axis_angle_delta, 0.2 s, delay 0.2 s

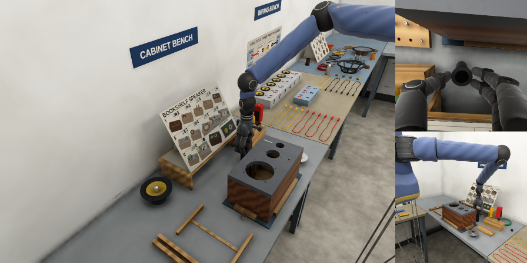R 713 -373 90, 1 0 -100, 20 98 0, 41, tips 0 -32 177, 15 32 178, -15 31 178. Base. Camera 437 629 890, 40 -73 -56, -90 -44 -6

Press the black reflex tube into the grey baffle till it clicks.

position: 0.0 0.0 0.0; gripper: 2.4; thumb: 0.0 1.3 -0.4; index: 0.0 -1.1 -0.3; middle: 0.0 -0.9 -0.3
base: 0.0 0.0 0.0
